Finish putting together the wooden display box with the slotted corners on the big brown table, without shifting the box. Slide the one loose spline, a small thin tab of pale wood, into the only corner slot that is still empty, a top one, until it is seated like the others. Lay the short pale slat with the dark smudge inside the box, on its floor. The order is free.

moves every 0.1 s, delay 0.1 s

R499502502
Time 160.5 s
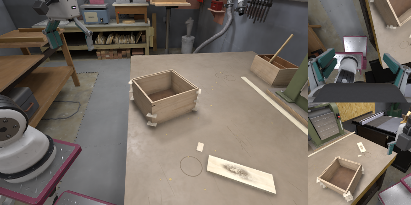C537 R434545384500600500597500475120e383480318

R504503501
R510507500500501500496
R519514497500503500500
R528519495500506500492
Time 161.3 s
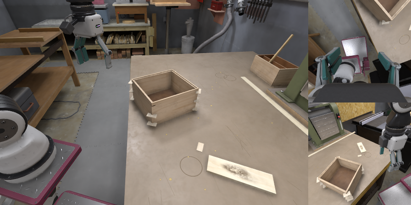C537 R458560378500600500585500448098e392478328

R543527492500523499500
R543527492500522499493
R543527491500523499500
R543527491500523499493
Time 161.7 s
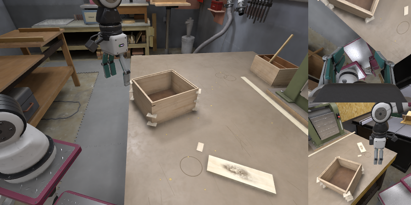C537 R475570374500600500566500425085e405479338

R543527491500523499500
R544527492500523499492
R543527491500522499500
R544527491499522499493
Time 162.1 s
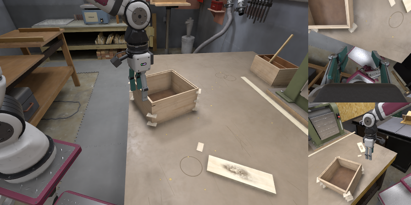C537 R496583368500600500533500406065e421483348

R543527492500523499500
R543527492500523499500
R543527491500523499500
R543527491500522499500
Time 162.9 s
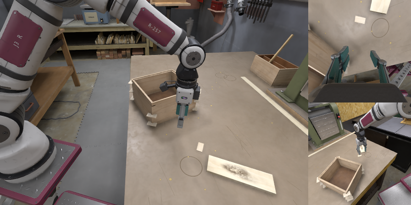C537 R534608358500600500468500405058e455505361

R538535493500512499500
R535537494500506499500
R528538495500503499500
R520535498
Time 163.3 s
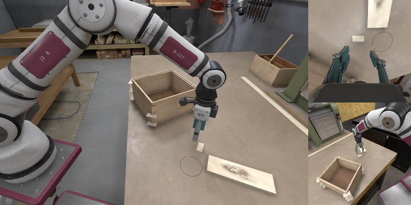C537 R547624355499600500459499409058e470520362

R512528500
R505521501
R501512502
R500505502
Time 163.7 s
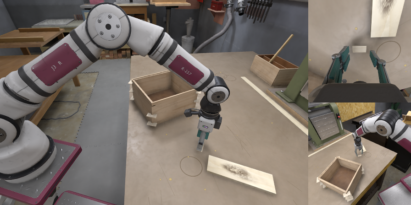C537 R549631354500600500459500409058e474527361

hold
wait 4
R500501502
R500502503
hold
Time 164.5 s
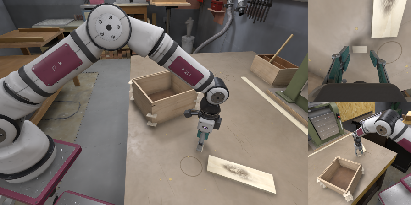C537 R550631355500600500459500409058e474527362

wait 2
R500502501
R500504501
R500506501
R500506501
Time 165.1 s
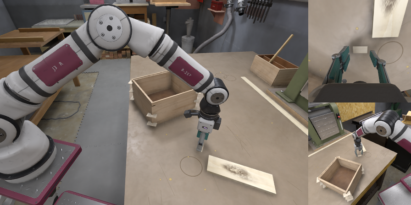C537 R550632355500600500459500409058e475528362

R500505501
R501505501
R501506501
R500506501
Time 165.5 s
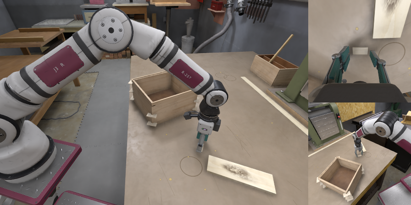C537 R550634355500600500459500409058e476529362

R499506500
R500506500
R500506501
R500506501500500500484
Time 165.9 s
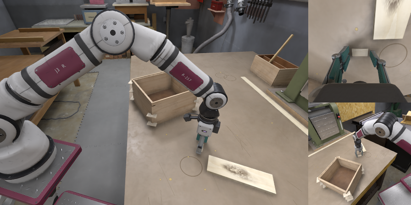C537 R550637355500600500459500409058e476530362

hold
R500501501
hold
hold
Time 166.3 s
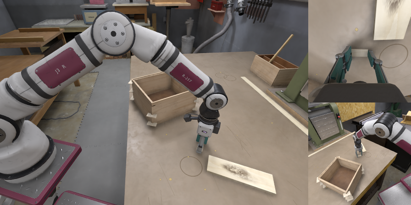C537 R550637355500600500459500409045e476530362

R499502501500500500495
hold
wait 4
R499494501
R498484501500499500500
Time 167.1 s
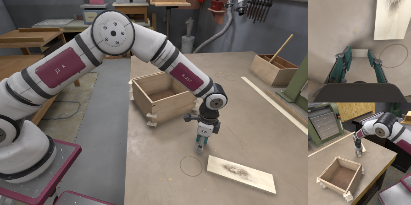C537 R550636355500600500459500409045e476529362

R493473502500493500500
R487467503500486500500
R482468504500480500500
R479474504500476500500
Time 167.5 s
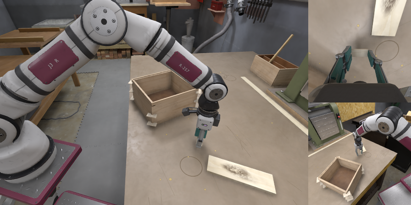C537 R546624355501600501473501404045e469518360

R475480504500474499500
R472483503500474499500
R471486504500475500500
R470489505500475500500
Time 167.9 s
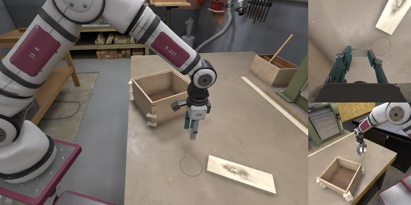C537 R533614357502600502517501401045e459506356

R468492504500474500500
R468493504500474500500
R468494504501474500500
R468496504501475499500
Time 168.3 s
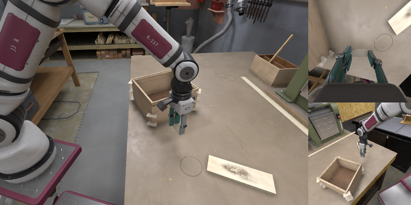C537 R519610358502600503554501416045e450497351

R467496505500475499500
R467496505500474500500
R467496507500474500500
R468496510500475500500
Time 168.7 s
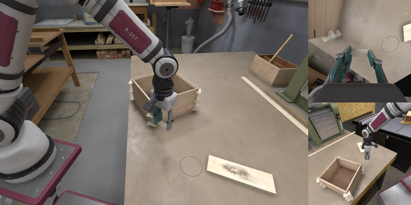C537 R507608360503600504579501439045e440490347

R471495521500476500500
R476496531500479500500
R486498536500488500500
R497500534500496500500
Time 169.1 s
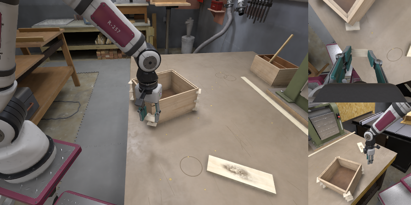C537 R496606370502600505595500469045e435488348

R503500526
R503501517
R502501508
hold
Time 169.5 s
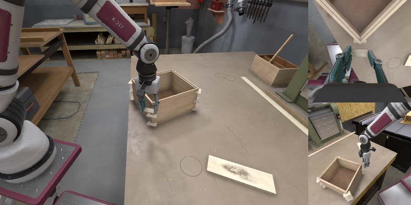C537 R497605379502600505595500470045e436489351

hold
R499501502
hold
hold
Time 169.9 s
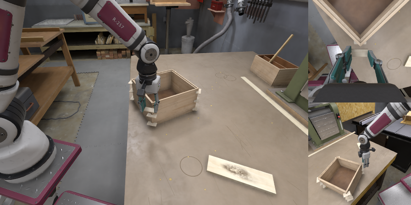C537 R496605379502600506595500470045e436489351

hold
R502501504
R503501507
R503501507
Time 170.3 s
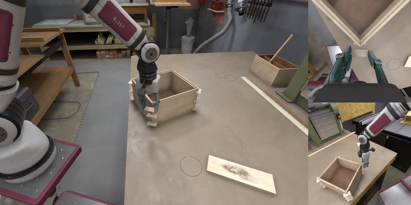C537 R497605381502600505595500470045e437490352

R502501506
R501501505
hold
R500501503
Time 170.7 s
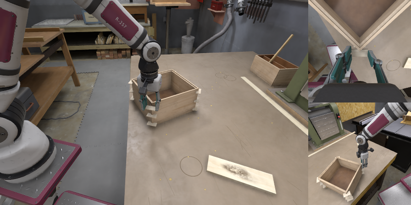C537 R498605382502600505595500470045e437490353

hold
R500502504
hold
R501503504
hold
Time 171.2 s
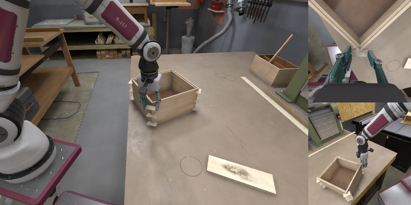C537 R498605383502600506595500470045e438490353

R500504502
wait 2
R500503503
hold
R501502504
R501502504499500501500
R501502504498500501500
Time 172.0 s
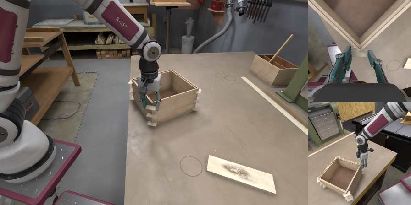C537 R498605383501600505595500470045e438491354

R501502504497500500500
R500502504497500500500
R500502503497500501500
hold
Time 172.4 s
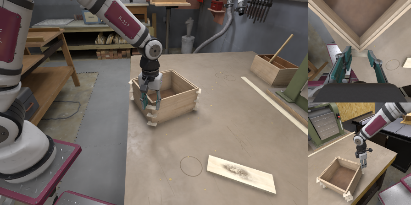C537 R498605383500600500595500470045e439492356

hold
hold
R500502501500500500510
R500501501500500500513
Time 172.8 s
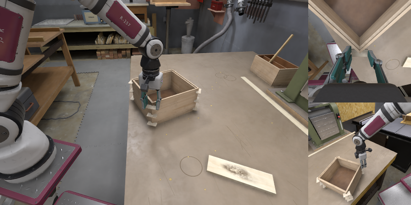C537 R499605384500600500595500470046e439492356

R500500501
R500498501
R500493501
R500487501500502500504
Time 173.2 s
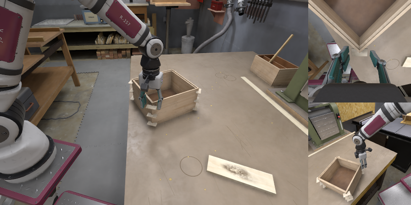C537 R499603384500600500595500469061e438491355

R500480501500508500500
R500477502500517500503
R500481503499526500500
R500487504499533500500
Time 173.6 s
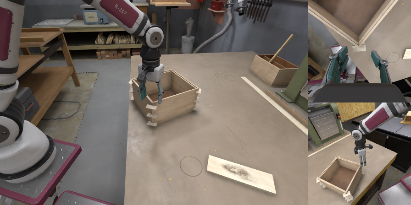C537 R499594384500600500582500442065e433489354

R501490505500537500500
R501491506500538500505
R502496508500537500500
R502502509500536500500
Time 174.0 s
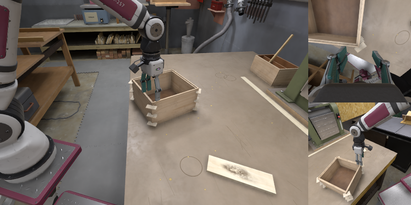C537 R499590386500600500544500410070e431488357

R502508508500536500500
R501512506499537500500
R500515504499537500500
R500517503500535500500
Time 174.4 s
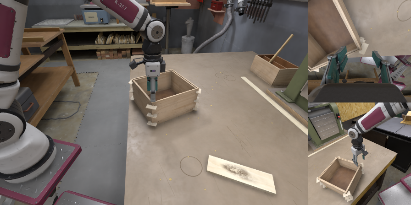C537 R500595388500600500489500401070e432491362

R500523502500522500500
R500529502500509500500
R500526502
R500519501500500500489
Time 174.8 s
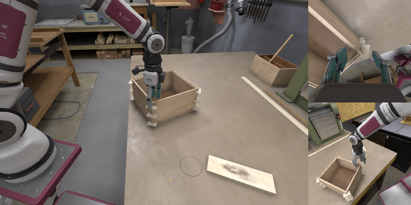C537 R500605388499600500469500405071e436494367

R500510501
hold
hold
R500500502500500499495
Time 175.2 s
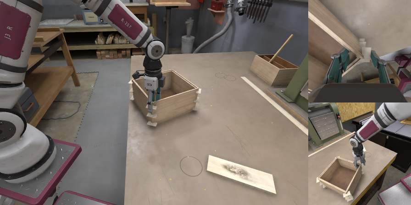C537 R500607388499600500469500405059e437495367

hold
R500501502500500500496
hold
R500501502499501500489
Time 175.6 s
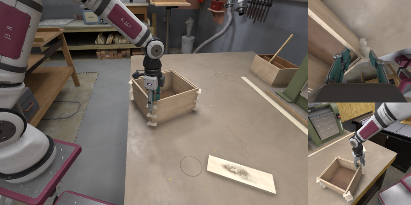C537 R500607389500600500469500405050e437495367

R500501503
R501502503
R501502502500501500500
hold
hold
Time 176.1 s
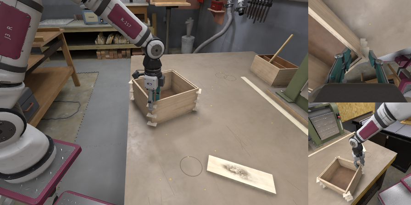C537 R500607389500600500470500405048e437495367

hold
hold
R499501502500500500500
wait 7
R499501502500500500513
R500501502
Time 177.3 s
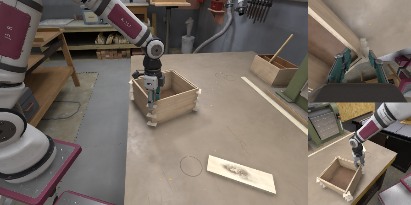C537 R500607389500600500470500405048e437495367

R501501502500501500500
hold
R501502501499500500512
R500501501
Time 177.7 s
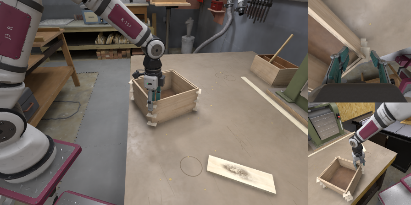C537 R500607389500600500469500405064e437495368

R500499502
R500494501
R500488501
R503479499
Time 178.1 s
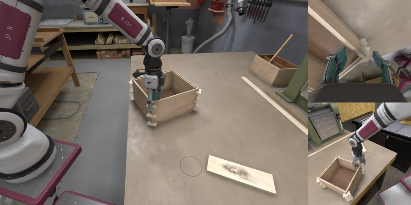C537 R501605389500600500469500405073e435494367

R508471495
R519478486500501500503
R531493476500501500506
R538503470
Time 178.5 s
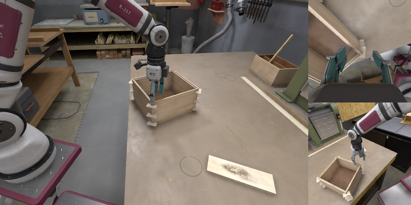C537 R509595383500600500469500405079e437493363

R540504468500501500504
R539505469
R540505470500501500503
R540505470500501499500
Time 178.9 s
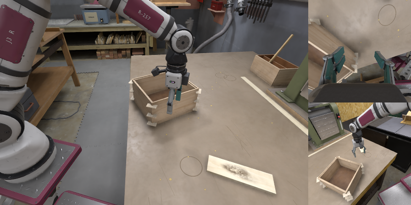C537 R526597368499600500467500405086e449500360

R540505469500502499504
R539505469
R540505469499501499503
R539505470499501499500
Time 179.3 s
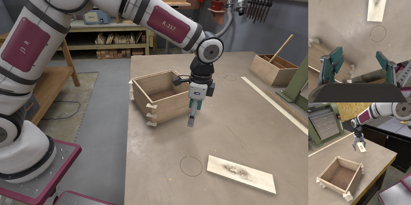C537 R544599353499600500466500406093e462509355

R539506469
R540509469500501500500
R539513471
R536520472500501499500
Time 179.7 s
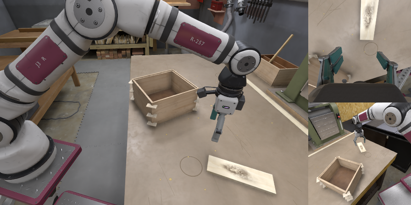C537 R559601341499600500464500407093e476524348

R533527475
R529535479500501499500
R523542484
R515541490
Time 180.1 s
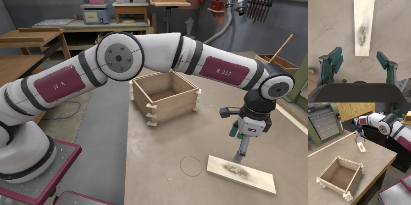C537 R572614329499600500463500407093e487544339

R508538494
R504529498
R502520500
R501511501
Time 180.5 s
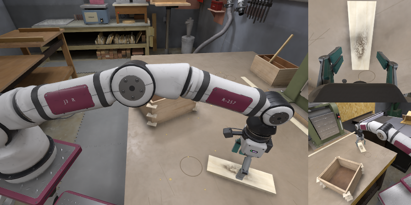C537 R575629327500600500463500407093e490553337

hold
hold
hold
R500501502499500500500
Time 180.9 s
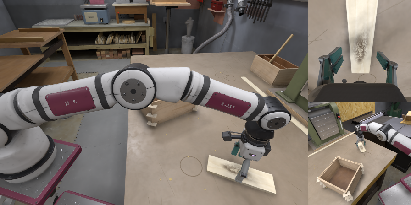C537 R575630326500600500463500407093e490553337

hold
hold
hold
R500505499
R499509498500501500497
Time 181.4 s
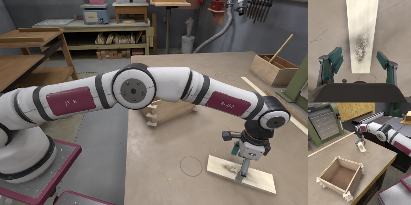C537 R575630327500600500463500407093e490554338

R499512498
R500512499500500500495
R500511500500500500500
R501508501
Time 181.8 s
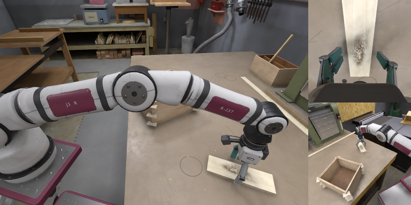C537 R575636325500600500462500407088e491556337

R500505501
R500502501
hold
R500501501500500500474
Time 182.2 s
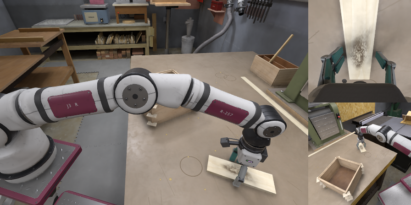C537 R575636325500600500462500408088e491556337

hold
hold
hold
hold
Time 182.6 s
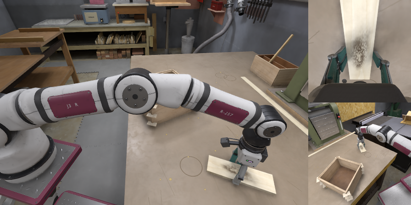C537 R575637325500600500462500408070e491556337

hold
hold
R500501501500500500490
hold
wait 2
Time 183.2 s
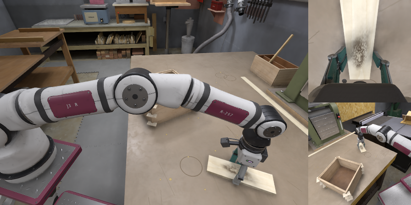C537 R575637325500600500462500408069e491556337

hold
R499493502
R498484502
R497470502
R494460503499499500500
R491453506499496500500
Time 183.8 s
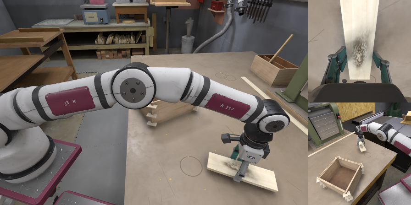C537 R574625326500600500463500407069e489547338

R489452511500493500500
R486453516500490500500
R482456522500489501500
R479461528500488501500
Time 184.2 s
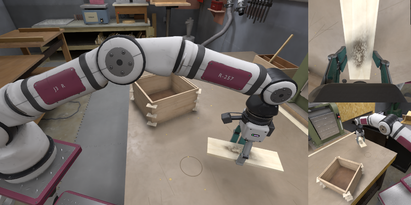C537 R569606331500600500474500404069e482531342

R476467533500488500500
R475474537500488500500
R474480541500489501500
R473487544500489501500
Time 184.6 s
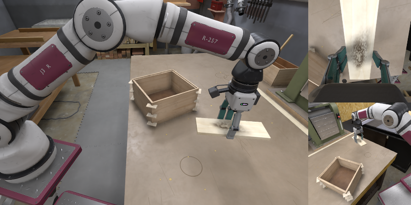C537 R559592346500600500492500400069e471517350

R472493544500488500500
R472497546500488500500
R473499546500489500500
R473500546500488500500
